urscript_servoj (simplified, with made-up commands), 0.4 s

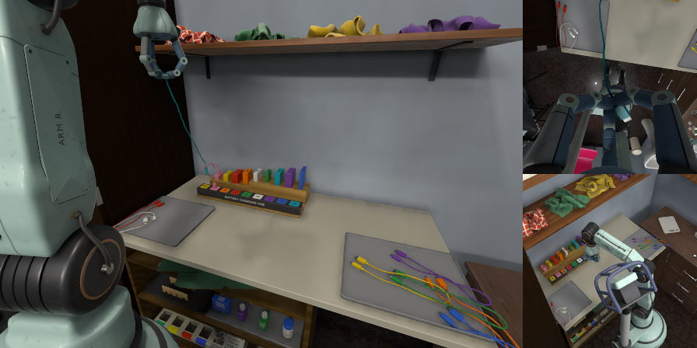R joints -19 -1 73 -1 104 128, 356 113 535, -1 0 -100, -34 -94 0, 4, tips 0 -2 132, 13 7 132, -11 6 131. Torso joints 309. Base. Camera -144 -360 551, 85 35 -40, 38 -93 0
servoj([-0.3317, -0.0250, 1.2712, -0.0233, 1.8211, 2.2382])
rq_move(248)
set_thumb([0.000, -0.002, 0.132])
set_index([0.013, 0.007, 0.132])
set_middle([-0.011, 0.006, 0.131])
set_torso([0.309])
set_base([0.000, 0.000, 0.0000])

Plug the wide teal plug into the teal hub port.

servoj([-0.3191, -0.0836, 1.3257, -0.0227, 1.8268, 2.2256])
rq_move(254)
set_thumb([0.000, 0.001, 0.130])
set_index([0.007, 0.004, 0.129])
set_middle([-0.008, 0.005, 0.129])
